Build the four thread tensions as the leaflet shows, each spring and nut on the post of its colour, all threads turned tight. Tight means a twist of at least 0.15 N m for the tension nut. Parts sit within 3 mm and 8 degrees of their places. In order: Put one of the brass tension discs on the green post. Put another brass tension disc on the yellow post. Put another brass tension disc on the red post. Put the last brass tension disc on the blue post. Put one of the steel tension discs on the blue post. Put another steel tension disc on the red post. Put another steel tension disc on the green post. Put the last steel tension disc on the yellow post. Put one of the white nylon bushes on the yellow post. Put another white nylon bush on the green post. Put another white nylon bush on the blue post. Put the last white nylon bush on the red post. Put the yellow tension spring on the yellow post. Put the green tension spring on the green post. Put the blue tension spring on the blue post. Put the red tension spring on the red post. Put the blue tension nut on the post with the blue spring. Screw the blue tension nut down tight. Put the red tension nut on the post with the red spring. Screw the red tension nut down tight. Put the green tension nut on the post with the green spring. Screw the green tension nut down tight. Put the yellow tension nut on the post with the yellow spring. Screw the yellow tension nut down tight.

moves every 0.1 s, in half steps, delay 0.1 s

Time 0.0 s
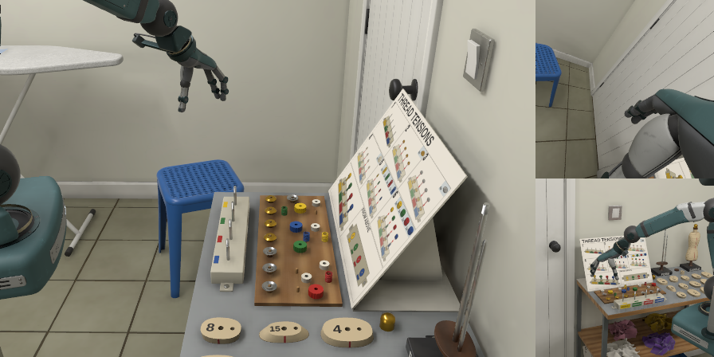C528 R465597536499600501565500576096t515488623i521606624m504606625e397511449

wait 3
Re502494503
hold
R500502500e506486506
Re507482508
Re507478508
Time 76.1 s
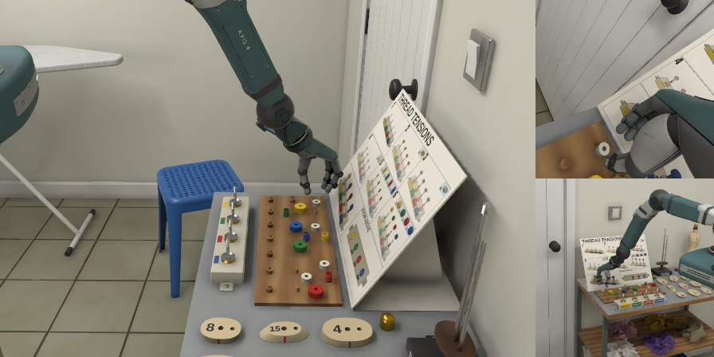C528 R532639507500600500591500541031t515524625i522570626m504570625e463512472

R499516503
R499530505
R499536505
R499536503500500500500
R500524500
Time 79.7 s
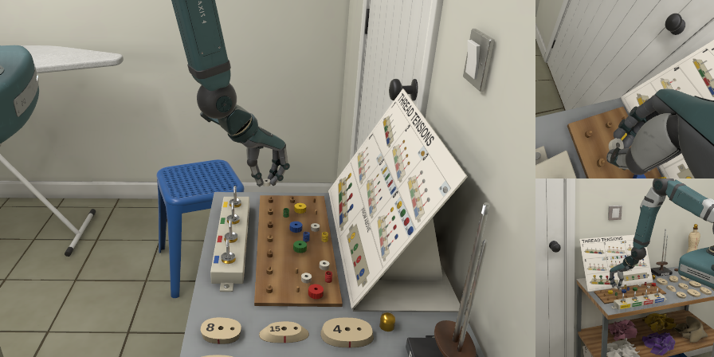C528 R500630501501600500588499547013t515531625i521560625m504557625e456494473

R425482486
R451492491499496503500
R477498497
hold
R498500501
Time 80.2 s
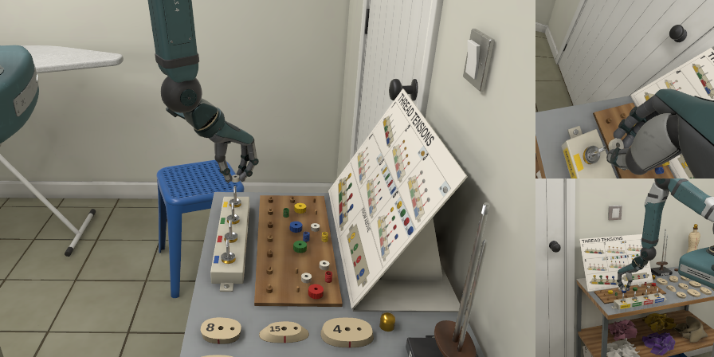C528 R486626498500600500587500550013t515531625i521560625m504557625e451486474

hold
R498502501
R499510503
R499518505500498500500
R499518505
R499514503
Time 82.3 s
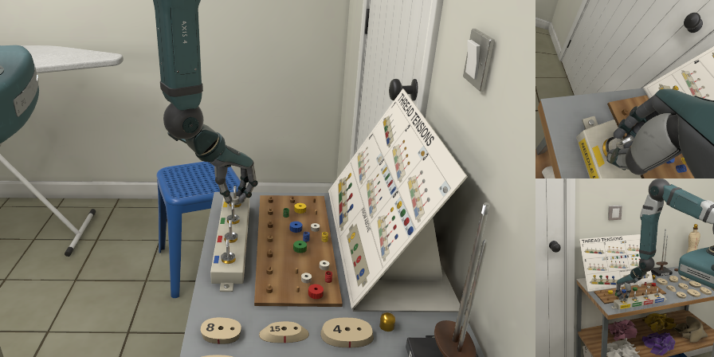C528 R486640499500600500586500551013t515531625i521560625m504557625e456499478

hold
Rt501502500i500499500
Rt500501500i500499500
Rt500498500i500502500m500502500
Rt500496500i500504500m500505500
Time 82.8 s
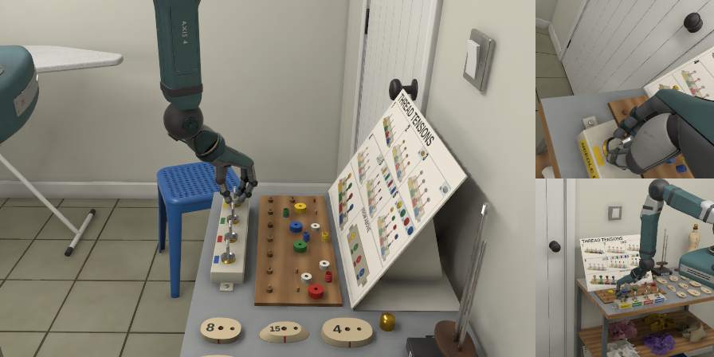C528 R486640499500600500586500551014t515530625i521560626m504557625e456500478

Rt500494500i500507500m500509500
Rt500497500
hold
Rt500501499
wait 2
R500492500
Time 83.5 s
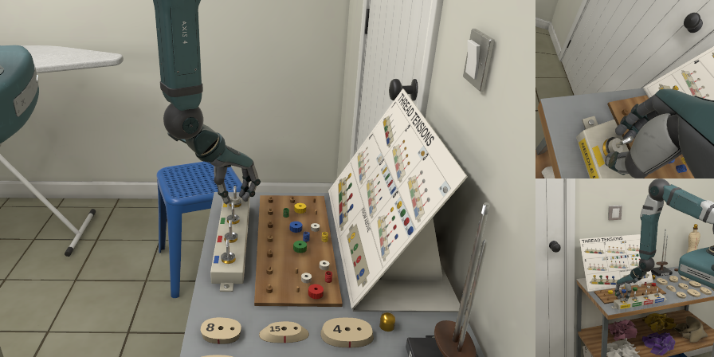C528 R486640499500600500586500551026t515526624i522567626m504567625e456500478

R500478500
R502454499
R503428498
R525436488500506500500
R561474474500512500500
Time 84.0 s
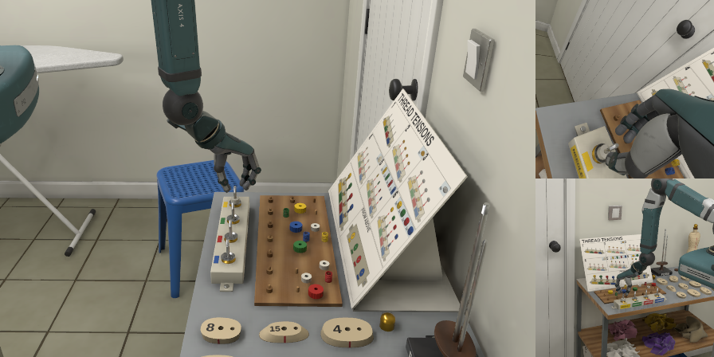C528 R486630499500600500586500550026t515527624i522567626m504567625e453490476

R588508465500516500500
R597522460500518500500
R594526459500516500500
R591526458500516500500
R591528458499514498500
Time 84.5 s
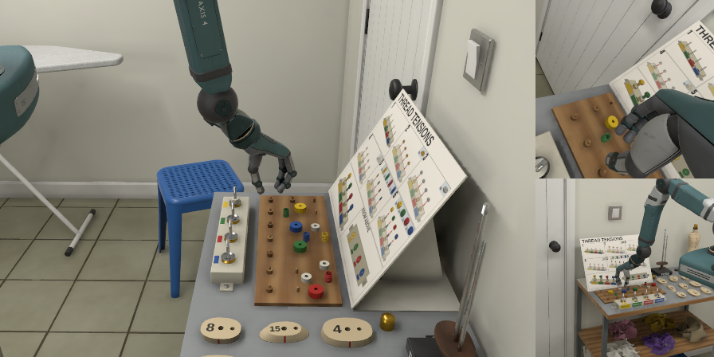C528 R507631491499600500593501538026t515527624i522567626m504567625e459494467

R591530461501512497500
R574526468501510497500
R549520476500508500500
R528514484
R512506493
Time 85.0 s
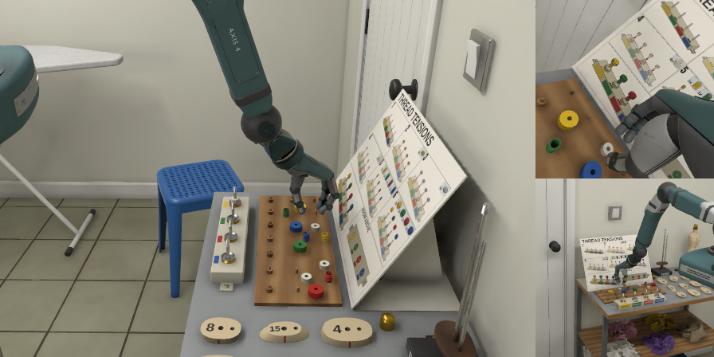C528 R527638482499600500596501528026t515527624i522567626m504567625e466505460

hold
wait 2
Rt500502500i500497499m500499500
Rt501509498i499493498m500497499
Rt500503500i499497500m500499500
Rt501509498i499494499m500497499
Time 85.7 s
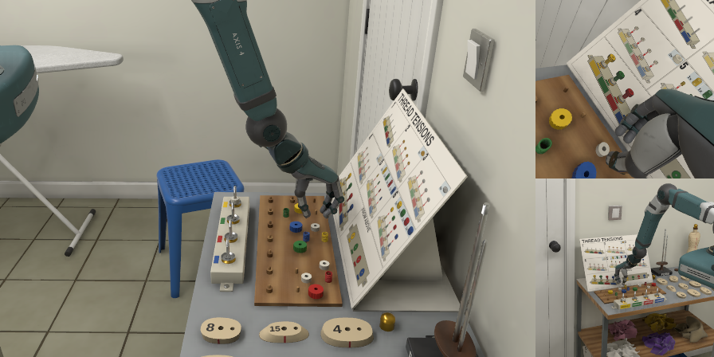C528 R529639481500600500596500527021t515529624i521564625m504566625e466506460

R500508500t500500501i500501500m500499500
R499524503t500497501i501503500m500500501
R500534504i501504501m500501501
R502536503
R501530502
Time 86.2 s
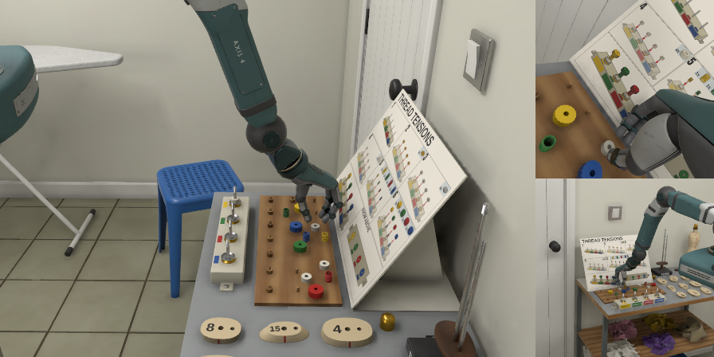C528 R529643482499600500596501527019t515531624i521564625m504565625e467510460

R497518499t500499500
R500508500
hold
hold
Rt500504500i500496500m500495500
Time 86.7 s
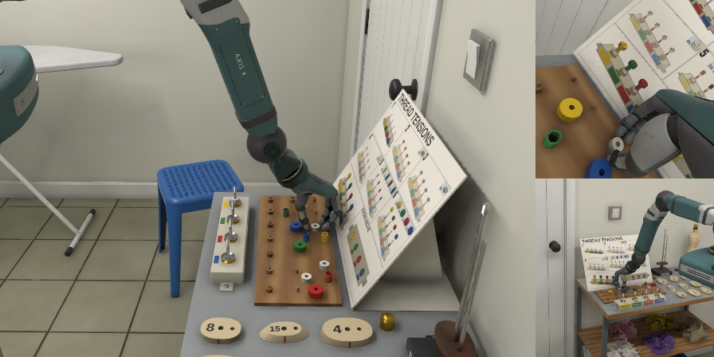C528 R529647482500600500596500527020t515529624i521564625m504564625e468515460

hold
Rt500505500i500495500m500495500
R497502499t500504500i500494500m500495500
Rt500499500i500499500m500495500
Rm500494500
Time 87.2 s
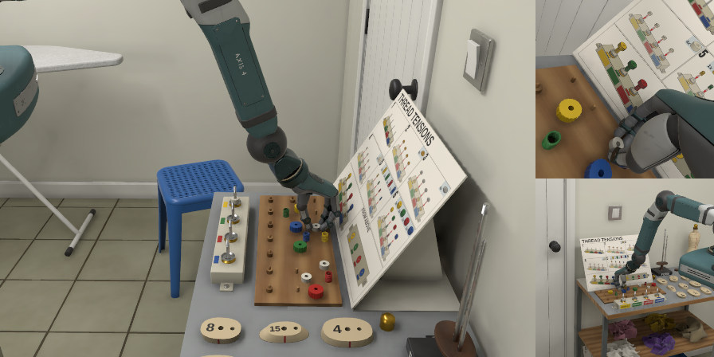C528 R529647482500600500596500527013t515532625i522562626m504558626e468514460

Rt500504499i499495498m500499499
Rm500501499
hold
hold
hold
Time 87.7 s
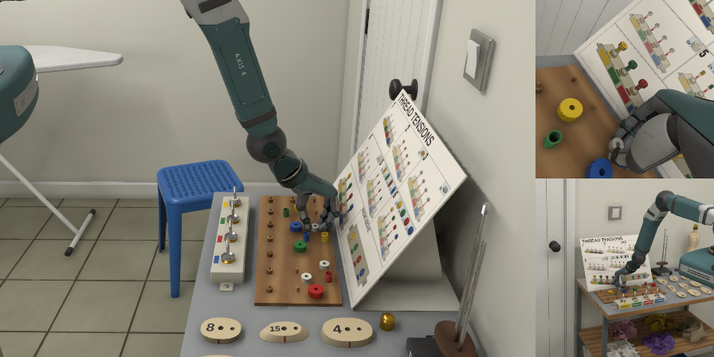C528 R529647482500600500596500527012t515532625i521561626m504557625e468514460

R499486498m500499500
R495470499
R469456499499498498500
R437452499500496500500
R417452500500496500500
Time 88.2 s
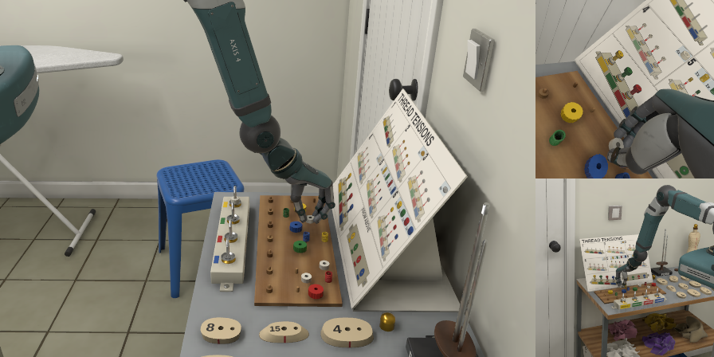C528 R524640482500600500596500529012t515532625i521561626m504557625e466508460

R407458499500494500500
R404464498500494500500
R404466498500494500500
R404468498499492503500
R409472499499492503500
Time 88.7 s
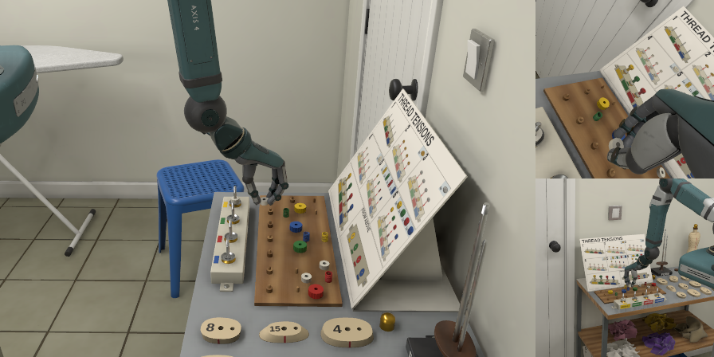C528 R499630481501600500594499534012t515532625i521561626m504557625e460492463

R431482501
R454492501501496502500
R478500501
R494500501
hold
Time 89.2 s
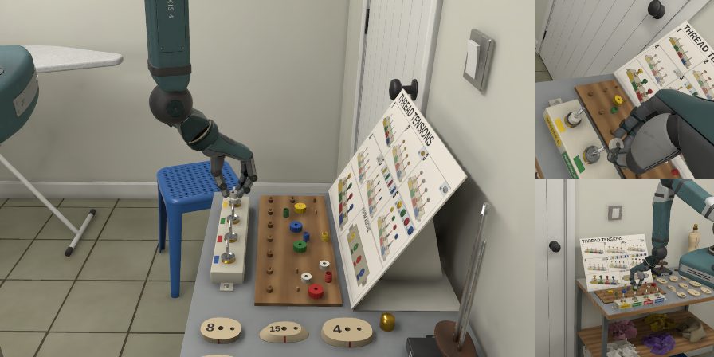C528 R486626481500600500593500537012t515532625i521561626m504557625e456486465

hold
R499510505500498500500
R498518508
R499518505
R499514503
R500512500
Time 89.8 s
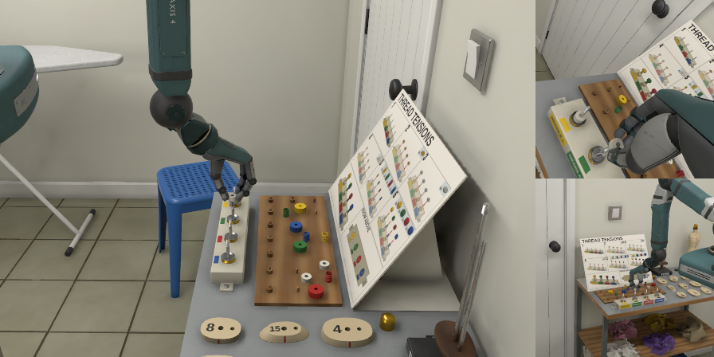C528 R485629482500600500592500538012t515532625i521561626m504557625e456488466

R499510498
hold
R500500500
hold
hold
R500508500
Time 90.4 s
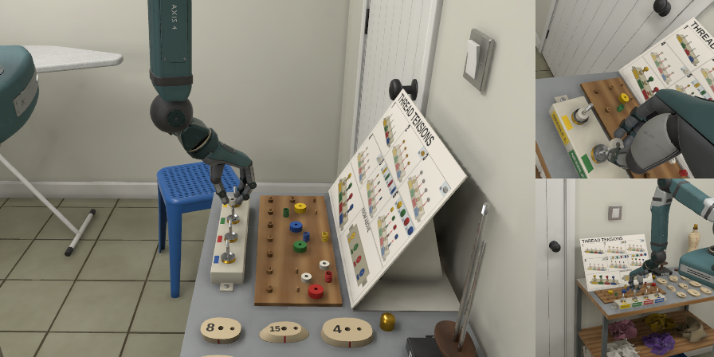C528 R485631482500600500592500538012t515532625i521561626m504557625e457490467

R500516500
R500522500
R500526500
R500528500
R500528500
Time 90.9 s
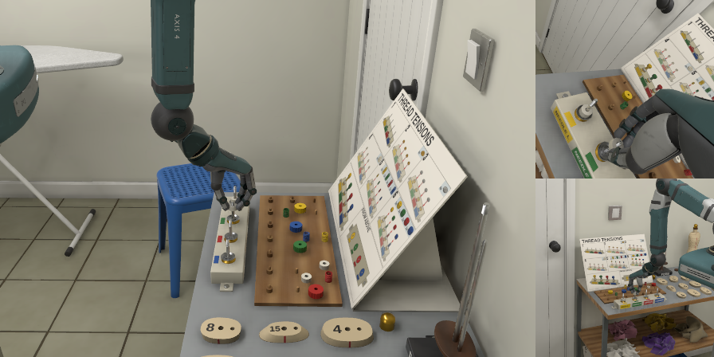C528 R485636482500600500592500538012t515532625i521561626m504557625e459495467

R500520500
R500512500
hold
hold
hold
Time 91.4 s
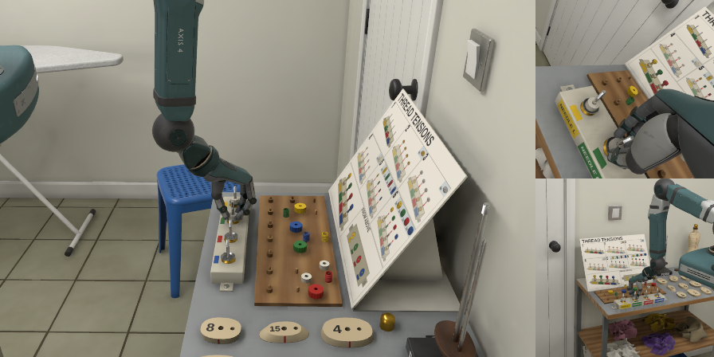C528 R485640482500600500592500538012t515532625i521561626m504557625e461499468

Rt500502500i500498500
Rt500501500i500499500
Rt500498500i500502500m500502500
Rt500496500i500504500m500505500
Rt500493500i500508500m500511500
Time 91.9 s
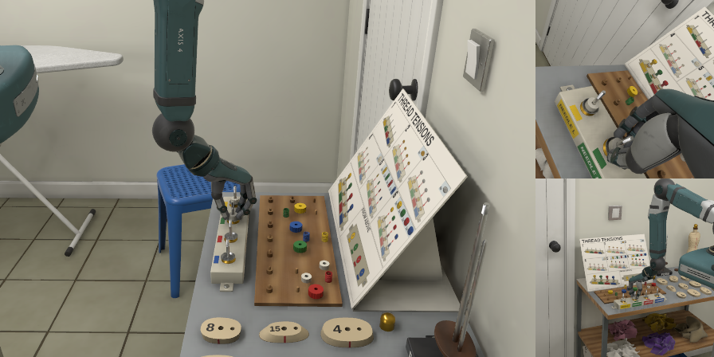C528 R485640482500600500592500538013t515531625i521561626m504557625e461499468

Rt500495500i500505500m500509500
Rt500498500
Rm500501500
hold
hold
R500492500
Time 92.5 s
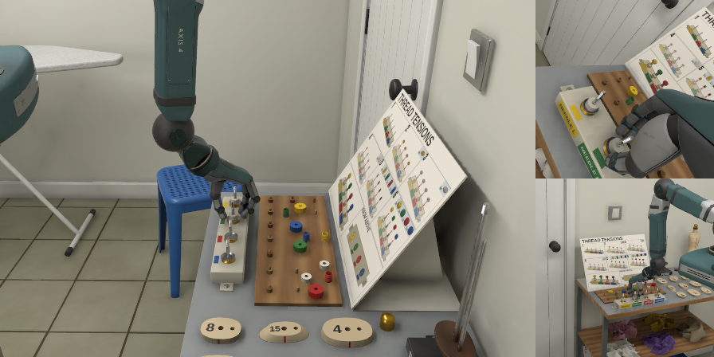C528 R485640482500600500592500538027t515526625i521568626m504567625e461499468

R500480500
R502460496
R509438492500502500500
R527442479500508500500
R555470459500514500500
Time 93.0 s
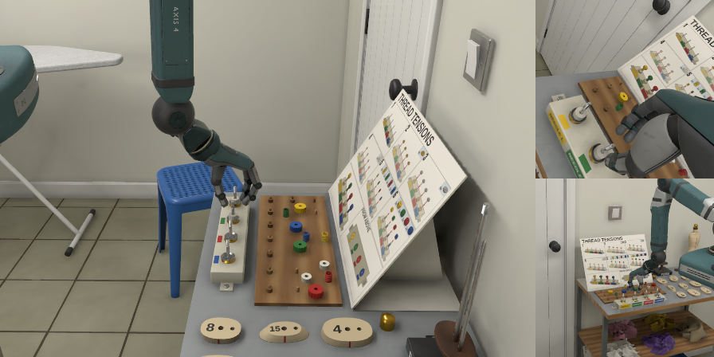C528 R487630481500600500593500537027t515526625i521568626m504567625e458491466

R575496445500518500500
R581510441500520500500
R579516440500518500500
R576518440500516500500
R578518439500516500500
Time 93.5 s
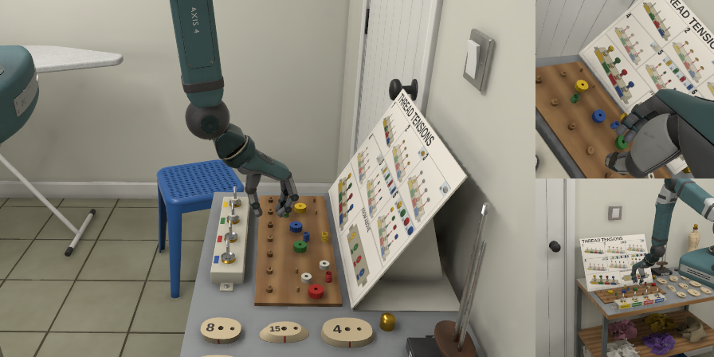C528 R507630467500600500598500521027t515526625i521568626m504567625e461491455

R578522439500516500500
R574524441499514498500
R572524442499512498500
R558522452499510498500
R541518467500508500500
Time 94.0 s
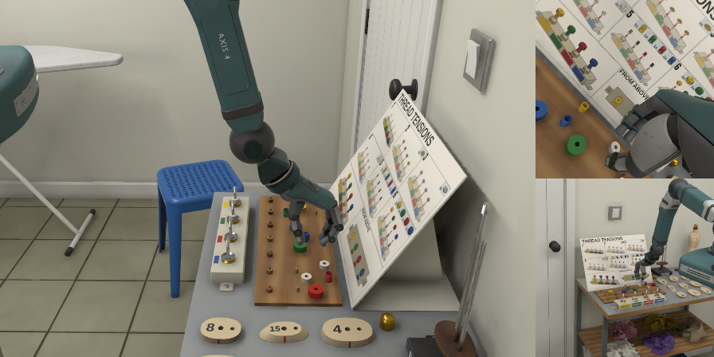C528 R527637452500600500600500508027t515526625i521568626m504567625e467500444

R521510481
R507504492
R501502497499500498500
hold
hold
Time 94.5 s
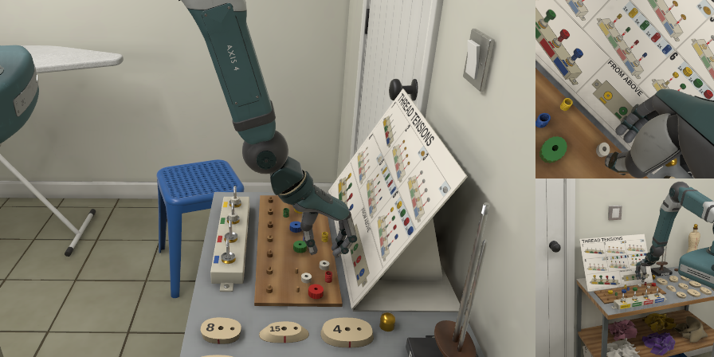C528 R531639449500600500600500505027t515526625i521568626m504567625e469505441

R499514503
R501530506
R503538505
R501536502
R498524501
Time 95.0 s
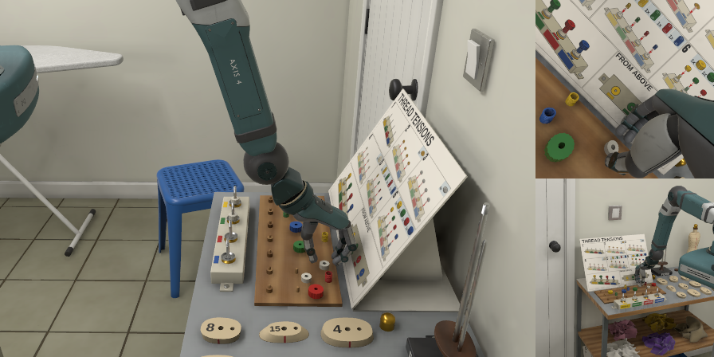C528 R531645449500600500600500506027t515526625i521568626m504567625e470510442

R498512501
R500504500
R500502500500500500500
Rt501501499
hold
Rt501507500i500494500m500495500
Rt500504500
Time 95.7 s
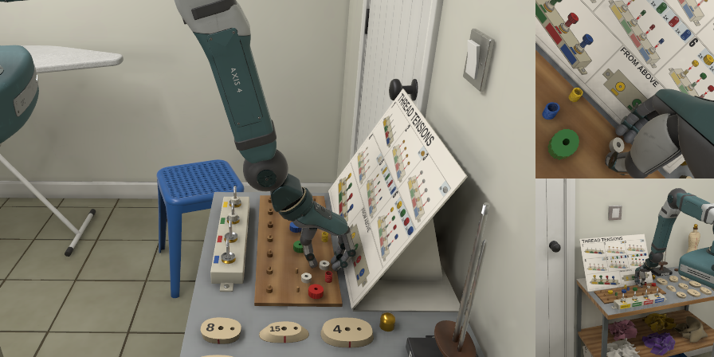C528 R531647449500600500600500506025t515527624i521567626m504567625e470513442

Rt500504500i500493500m500495500
Rt500505500i500491499m500495500
Rt500504500i500491499m500495500
Rt500504500i500491499m500495500
Rt500501500i500496499m500499500
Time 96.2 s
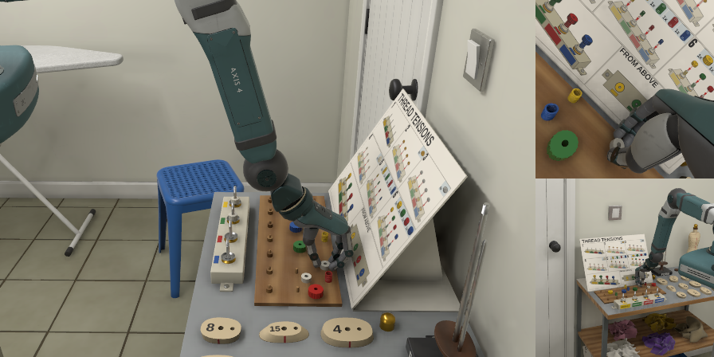C528 R531647449500600500600499506013t515532625i521560627m504559626e470513442

Rt500503499i500496498m500500499
hold
hold
hold
hold
R499486498
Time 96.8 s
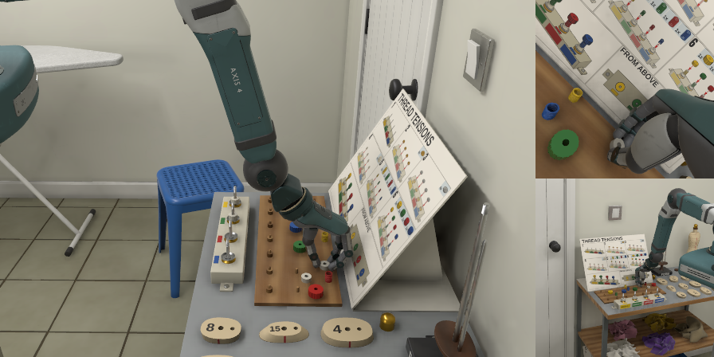C528 R531647449500600500600500506012t515533625i522560626m504559625e470513442

R493468500
R464454498
R432450498
R412454496
R402460495
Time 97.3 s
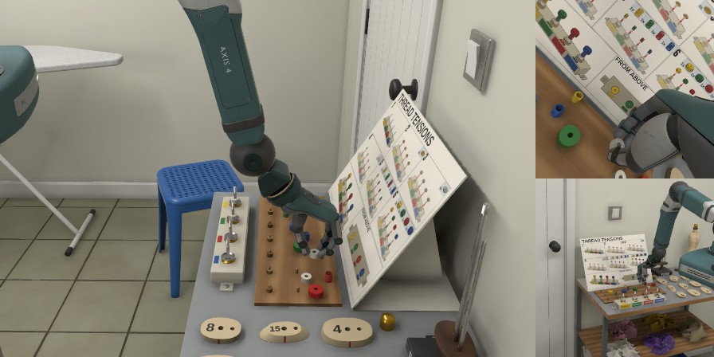C528 R523639449500600500600500506012t515532625i522559626m504559625e468502442

R398464495498498501500
R399466497
R399468497
R405474495
R426484497
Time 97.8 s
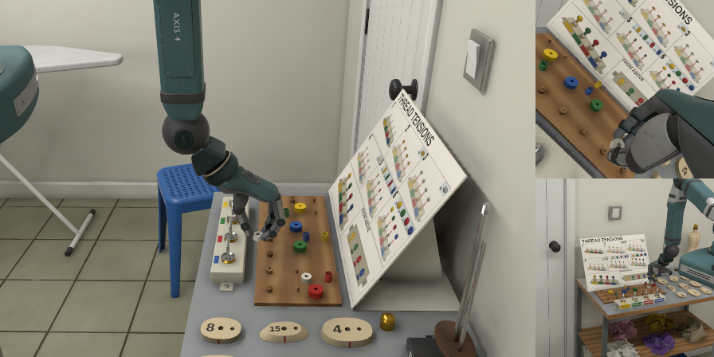C528 R497629448501600500600499507012t515532625i522559626m504559625e462488442

R451492499
R477498500
hold
hold
hold
R499510505500498500500
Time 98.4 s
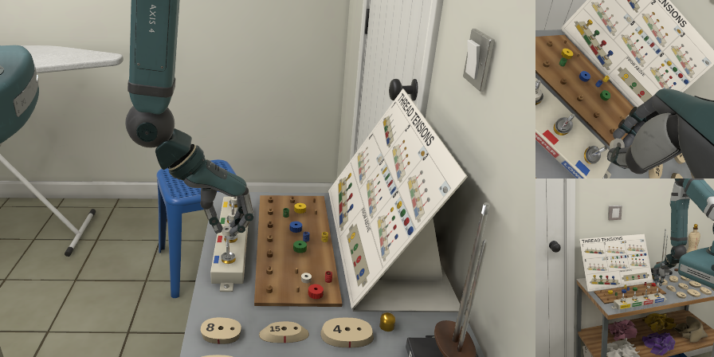C528 R485626447500600500600500507012t515532625i522559626m504559625e461486442

R499518510
R500518507
R501514502
R500512500
R500510500
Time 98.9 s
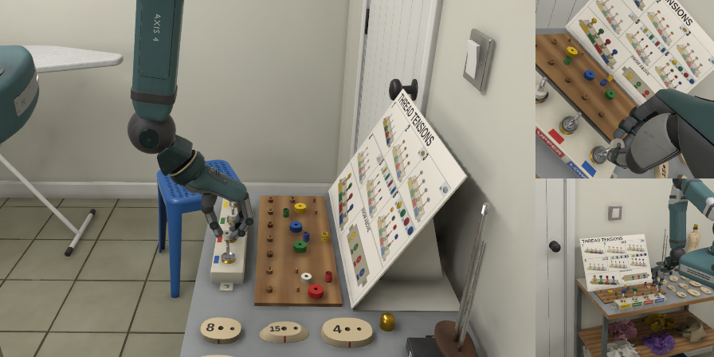C528 R485630449500600500600500508012t515532625i522559626m504559625e462489443

hold
hold
hold
R500506500
R500514500
R498522501
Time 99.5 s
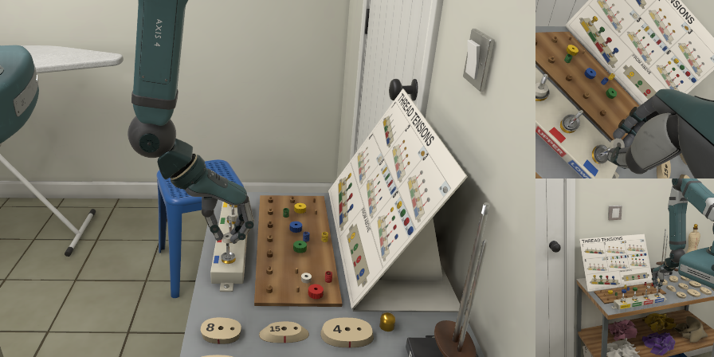C528 R485632449500600500600500508012t515532625i522559626m504559625e463491443

R498528501
R500530500
R500528500
R499520498
R500510500
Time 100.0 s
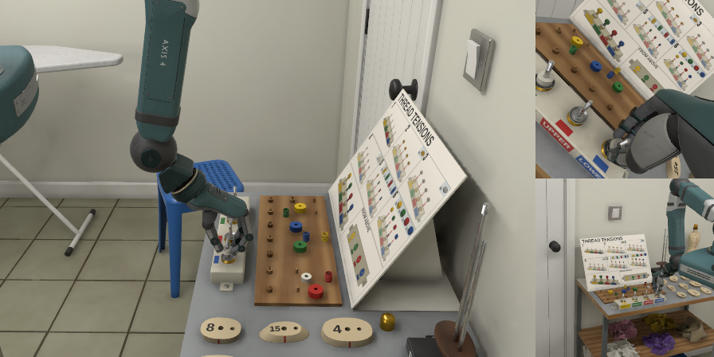C528 R485639449500600500600500508012t515532625i522559626m504559625e466498443

R500504500
hold
hold
Rt501503499i499498499
Rt500501500i500499500
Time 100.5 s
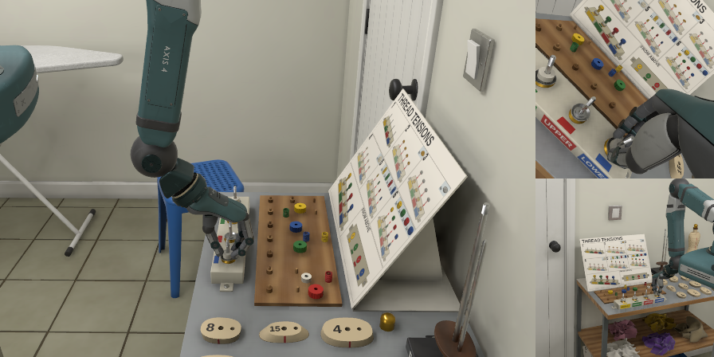C528 R485640449500600500600500508012t515532625i522559626m504559625e467500443

Rt500499500i500501500m500501500
Rt500497500i500503500m500504500
Rt500495500i500505500m500506500
Rt500494500i500507500m500506500
Rt500497500i500505500
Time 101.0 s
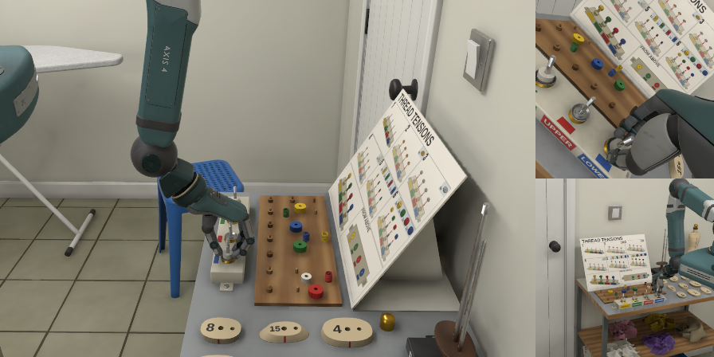C528 R485640449500600500600500508018t515529625i521562626m504563625e467500443

hold
R500498500
R500484500
R500464500i500499500
R503436498
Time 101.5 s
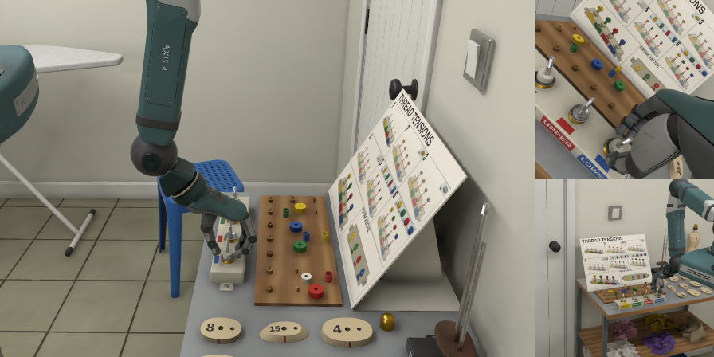C528 R485639449500600500600500508026t515526625i521567626m504566625e466498443

R516420495
R550452487500504500500
R584496477500508500500
R602526473501508502500
R600536472500508500500
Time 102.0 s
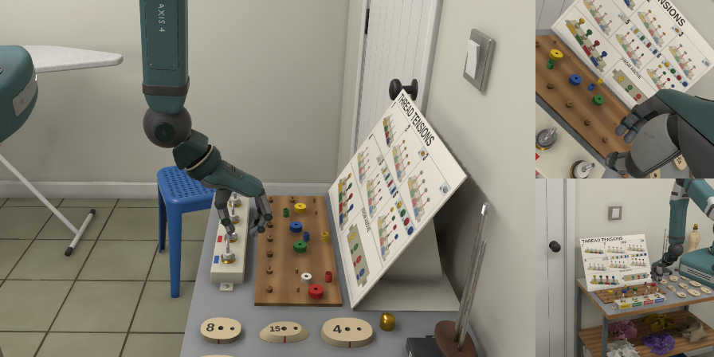C528 R495627446500600500600500505025t515526625i521566626m504566625e461486440

R593540473500506500500
R587540475499506498500
R567536480
R541526488499502498500
R519512493
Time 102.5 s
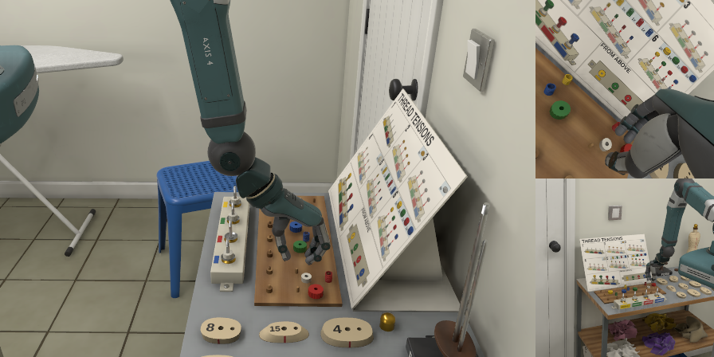C528 R519637439500600500600500499025t515526625i521566626m504566625e467499436

hold
hold
hold
R496500516500498500500
R491504533500494500500
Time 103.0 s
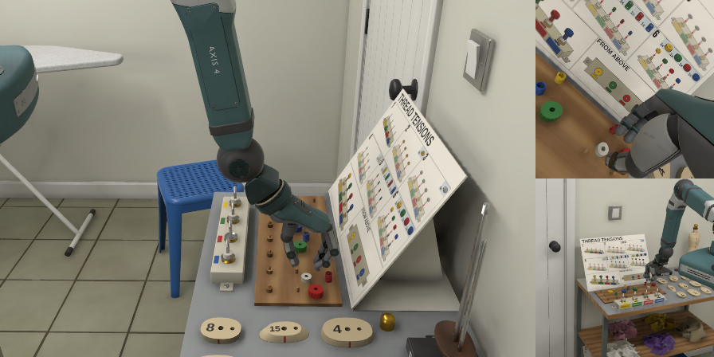C528 R521639439500600500600500499025t515526625i521566626m504566625e468501436

R491516536500492500500
R491528528500494500500
R496532516
R500532507
R501524502
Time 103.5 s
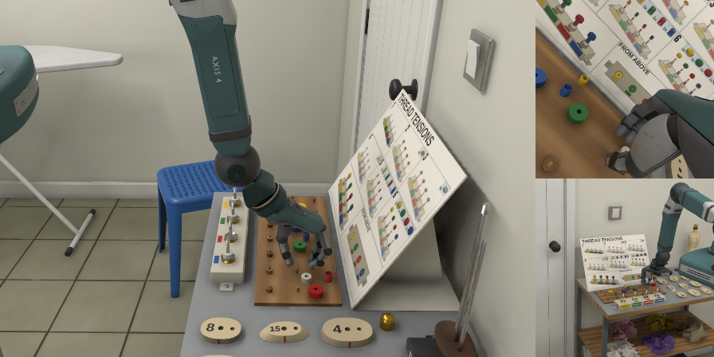C528 R520644446500600500600500504025t515526625i521566626m504566625e469506440

R500512500
R496504498
R495500496
R494500494
R494500494500502500500
